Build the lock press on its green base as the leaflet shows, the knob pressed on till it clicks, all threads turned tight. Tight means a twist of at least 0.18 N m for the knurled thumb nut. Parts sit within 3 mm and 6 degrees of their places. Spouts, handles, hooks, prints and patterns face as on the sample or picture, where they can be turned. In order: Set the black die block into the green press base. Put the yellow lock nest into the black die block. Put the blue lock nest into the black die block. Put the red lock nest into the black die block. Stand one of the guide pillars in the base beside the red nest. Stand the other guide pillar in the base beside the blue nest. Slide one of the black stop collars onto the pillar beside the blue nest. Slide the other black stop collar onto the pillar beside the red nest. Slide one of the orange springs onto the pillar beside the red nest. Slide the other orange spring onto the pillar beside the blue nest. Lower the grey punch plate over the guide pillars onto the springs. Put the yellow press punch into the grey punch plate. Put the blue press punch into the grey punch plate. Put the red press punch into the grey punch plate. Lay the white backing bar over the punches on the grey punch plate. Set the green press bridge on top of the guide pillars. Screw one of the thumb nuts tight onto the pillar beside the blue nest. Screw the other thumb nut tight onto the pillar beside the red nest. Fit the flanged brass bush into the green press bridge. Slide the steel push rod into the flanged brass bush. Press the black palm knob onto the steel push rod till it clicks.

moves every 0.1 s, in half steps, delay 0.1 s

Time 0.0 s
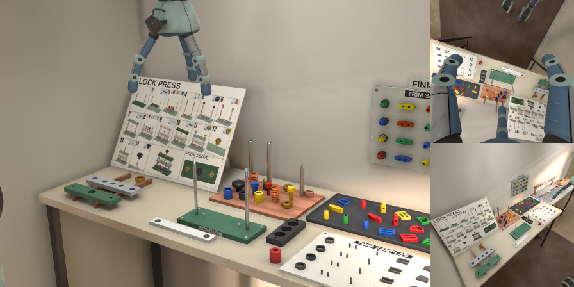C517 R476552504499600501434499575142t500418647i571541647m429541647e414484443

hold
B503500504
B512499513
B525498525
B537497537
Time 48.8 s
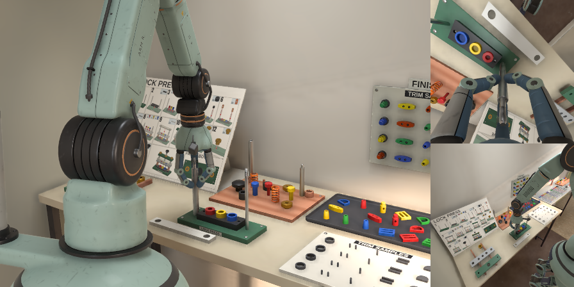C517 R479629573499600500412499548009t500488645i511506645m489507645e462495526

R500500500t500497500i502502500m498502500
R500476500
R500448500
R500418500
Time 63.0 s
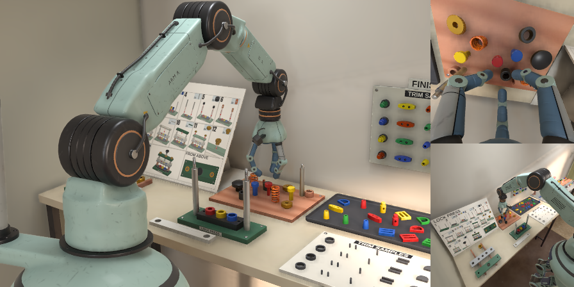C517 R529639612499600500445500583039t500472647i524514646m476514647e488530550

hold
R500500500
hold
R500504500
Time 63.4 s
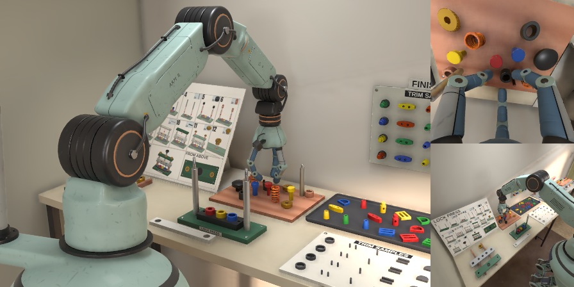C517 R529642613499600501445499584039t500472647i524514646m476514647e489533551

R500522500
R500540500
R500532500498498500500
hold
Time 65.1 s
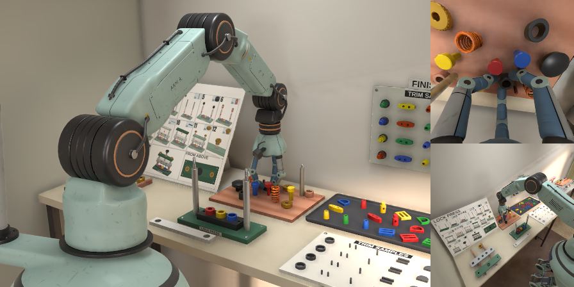C517 R529647613499600500444500583024t500484647i520510648m481510647e490536552

Ri492501498m508500498
R500496500m508501498
R500476500
R498448498
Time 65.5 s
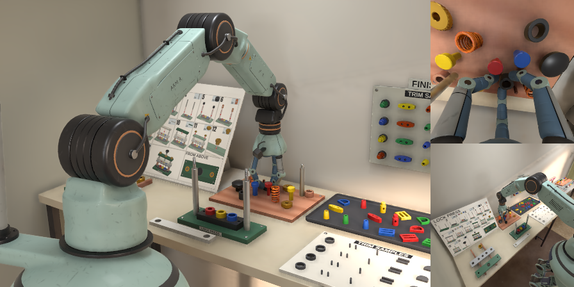C517 R529647613499600500444500583024t500485647i519511648m481511648e490536552

R495422487
R493412473500496500500
R485422448500492500500
R479438427500488500500
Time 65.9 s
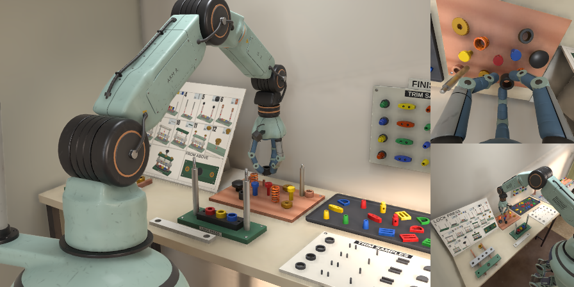C517 R529632610500600500443500582024t500485647i519511648m481512648e487525547

R477448415498486502500
R475454409498486502500
R476456407498486502500
R476456407498486500500
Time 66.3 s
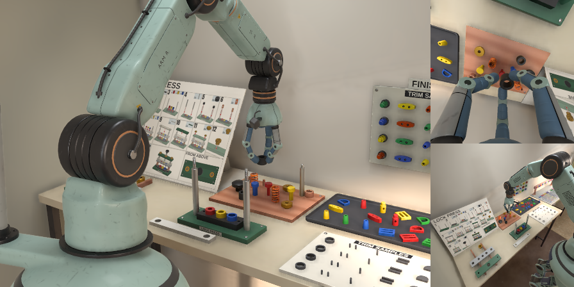C517 R524621595499600500437499578024t500485647i519511648m481512648e481508535

R476456407498486500500
R476456407498486502500
R475456409498484502500
R477456411498486502500
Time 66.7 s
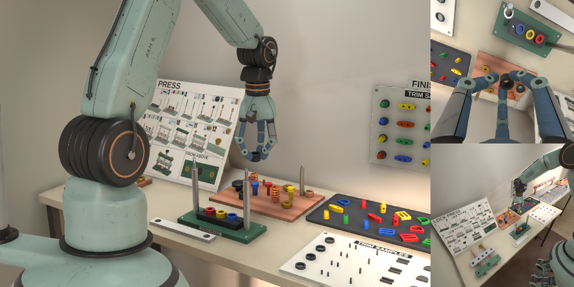C517 R518611573500600500428499570024t500485647i519511648m481512648e473495520

R477458411498486502500
R477468415498486502500
R482496438498490500500
R491524467498494500500
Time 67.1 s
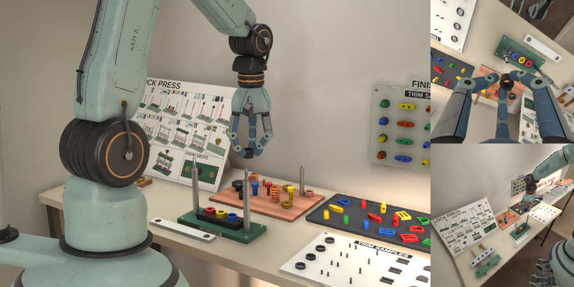C517 R513602554499600500421499561024t500485647i519511648m481512648e463487505

R499526490
hold
R500500500
hold
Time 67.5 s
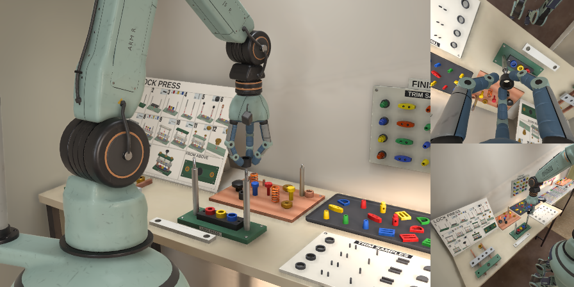C517 R512606549499600499419500559024t500485647i519511648m481512648e463487505

hold
hold
R502502500494502497500
R502508500492502497500
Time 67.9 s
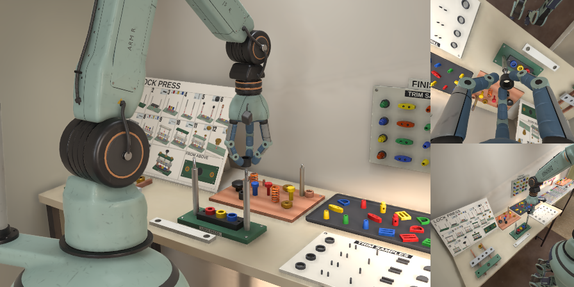C517 R512606549499600499420500559024t500485647i519511648m481512648e463487505

R502518500494500497500
R502528500
R500532500
R500532500
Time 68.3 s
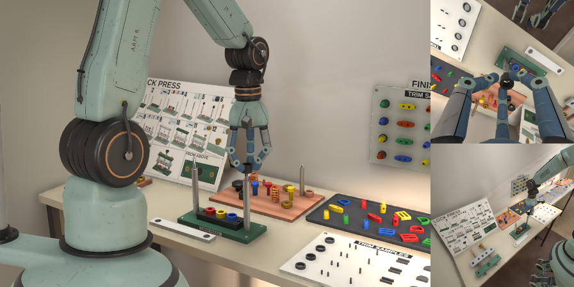C517 R512610549501600495420504560024t500485647i519511648m481512648e465488508

R498522500
R500512500
R500508500
R500510500
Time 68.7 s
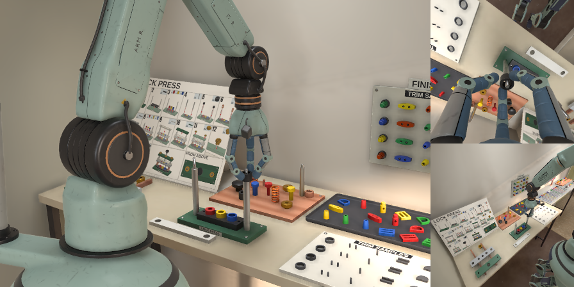C517 R512615549501600495420504560024t500485647i519511648m481512648e467489510

hold
hold
hold
R500514498504500502500
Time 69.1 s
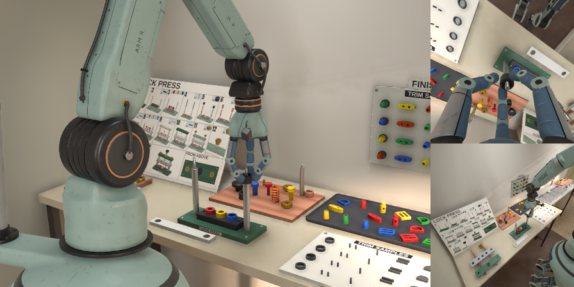C517 R512616549501600495420504560024t500485647i519511648m481512648e468490511

R502530498505500509500
R502536498510500515500
R504536498516502522500
R504534496518502524500
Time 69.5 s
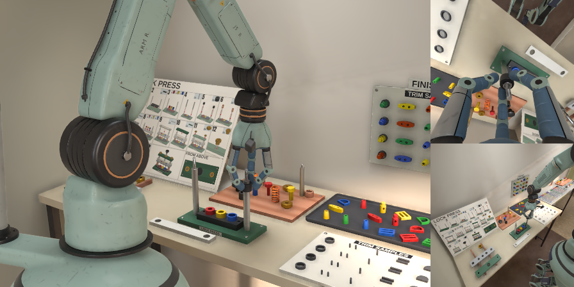C517 R512622549493600501420494560024t500485647i519511648m481512648e472492513

R504534496519500526500
R502536498519500526500
R502536498518502524500
R502536498518502524500
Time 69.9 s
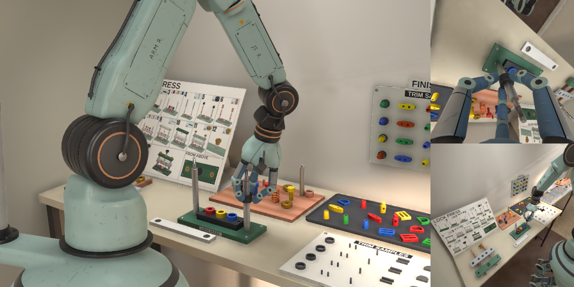C517 R512629549474596514424471558024t500485647i519511648m481512648e483497515

R504534498518502522500
R502534498512500515500
R500534500
R500538500
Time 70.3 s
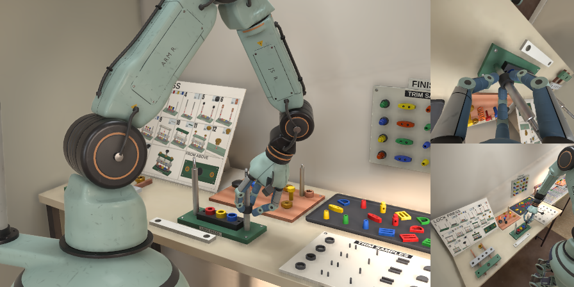C517 R512637548462589524430455555024t500485647i520511648m481512648e495505516

R500538500
R500534500
R500528500
R500518500
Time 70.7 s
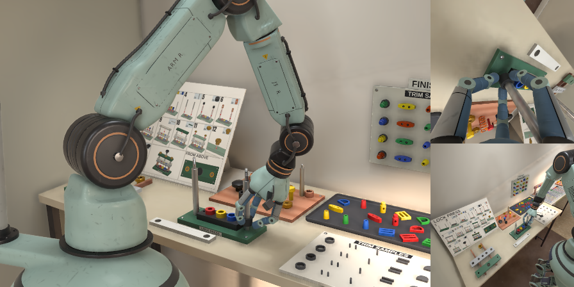C517 R512645548462589524430455555024t500485647i520511648m482512648e500510519

R500512500
hold
Rt500498501
Rt500496502
Rt500494503i494500498
Rt500495502i495500499m506499498
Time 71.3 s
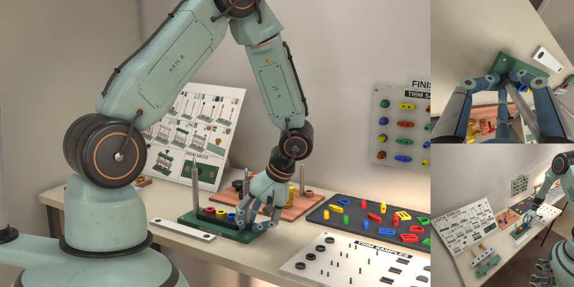C517 R512647548462589524429455555023t500486646i520511648m482512648e501512520

R500500502t500499501i498500500m502500500
R500498502t500499500i501500500m499501500
R500494500t500497500i502502500m497502500
R500488500t500495499i504503499m495503499
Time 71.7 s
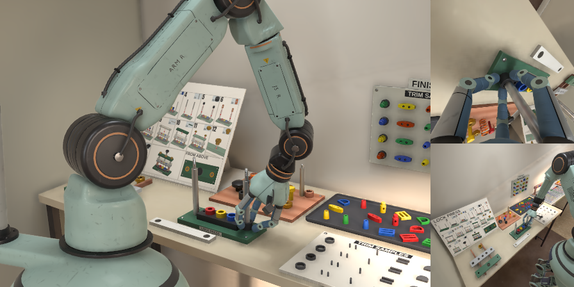C517 R512646548462589524429456555024t500486646i521512649m481512648e501512520

R500466500t500488500i506505498m493504499
R498440498i503502498m496501499
R498414498i501500499m499500500
R500396498i499499500
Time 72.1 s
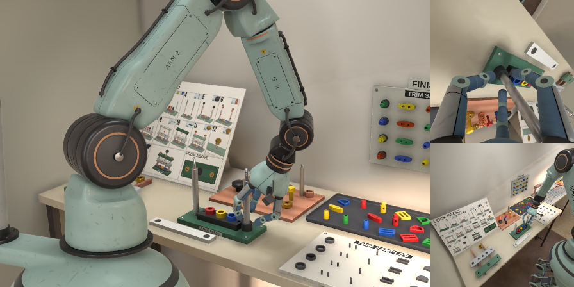C517 R512639548462589524430455555040t500475646i526515647m475515647e497507517

R498390500498500500500
R500390504496502500500t500499501i499499500
R498404520490514499500
R496428540482530500500
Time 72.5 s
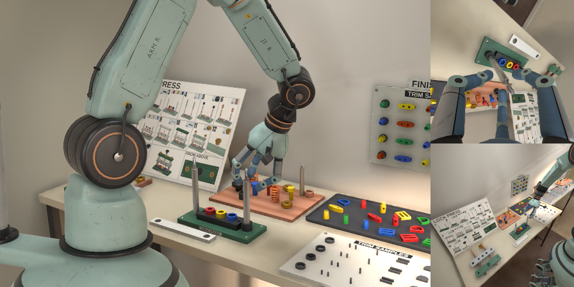C517 R512616549464590524430457556040t500473646i525514647m476514647e482494509

R493472568474548497500
R493520586468562495500
R492542594469570493500
R492542594471572491500
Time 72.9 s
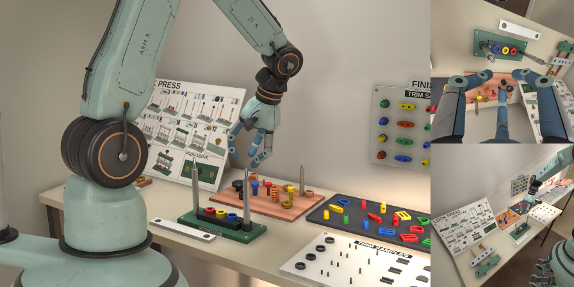C517 R511609562472595517452471583040t500472647i525514647m476514647e476493512

R492542592475574489500
R492544592477574486500
R492542592480574484500
R493546588482572484500
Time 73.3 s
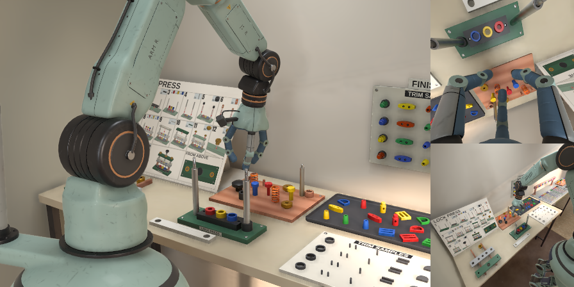C517 R510619581487599508501492600040t500472647i525514647m476514647e476500526

R495568572487560487500
R495586548493540489500
R498580522499520494500
R499564506
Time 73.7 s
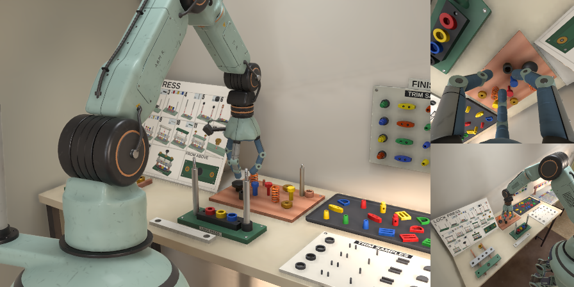C517 R509633597498600499542501591040t500472647i525514647m476514647e477512541

R500534498
R500512498
hold
hold
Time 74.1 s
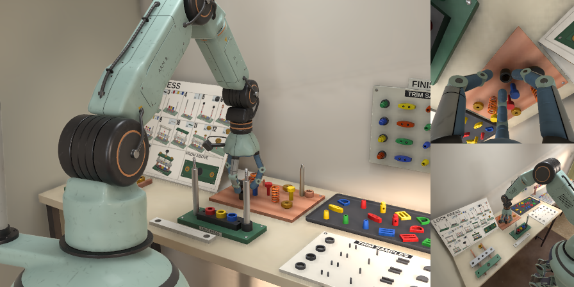C517 R509642597499600500545500589040t500472647i525514647m476514647e479517544

R500522500
R500540500
R500530500
R500510500500502498500
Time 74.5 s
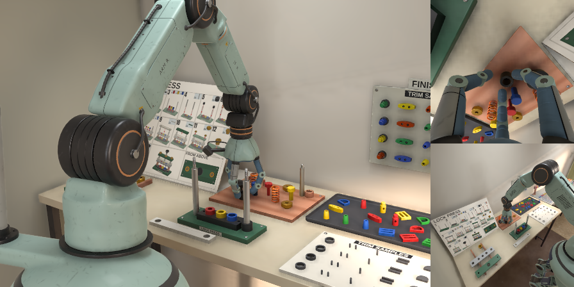C517 R509646597499600500545500589040t500472647i525514647m476514647e480519546

hold
R500500500500500500500
hold
hold
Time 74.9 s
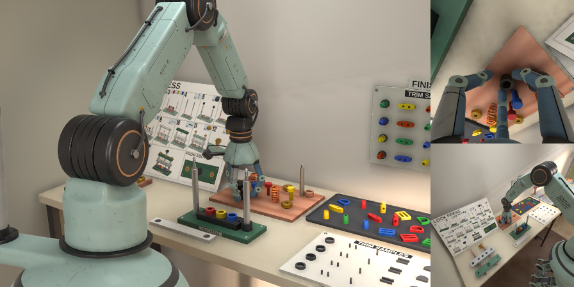C517 R509647597500600500545500589040t500472647i525514647m476514647e480520547

Rt500503501i497499501m502498501
hold
Rt500503501m503498500
Rt500505500i496498500m504498500
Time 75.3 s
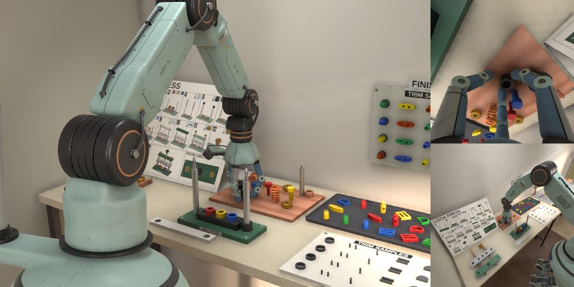C517 R509647597500600500545500589036t500475648i522513648m477513648e480520547

Rt500506499i496497499m505498499
Rt500506499i496497499m504498499
Rt500506499i495497499m505497499
Ri494498498m505497498
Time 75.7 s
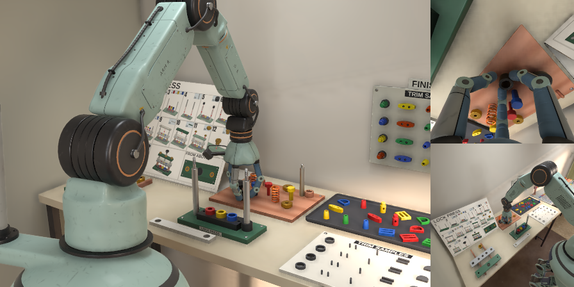C517 R509647597500600500545500589027t500481647i520511648m480511648e480520547

Ri493498498m506498498
Ri493499498m507499498
Ri492500498m508500498
Rm508501498
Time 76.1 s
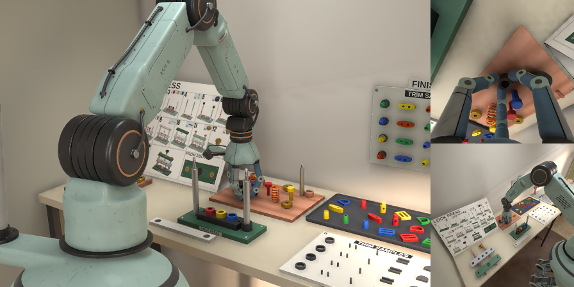C517 R509647597500600500545500589023t500485647i519510647m481510647e480520547

R500494500
R498472498
R496448496500506500500
R483430486500526500500
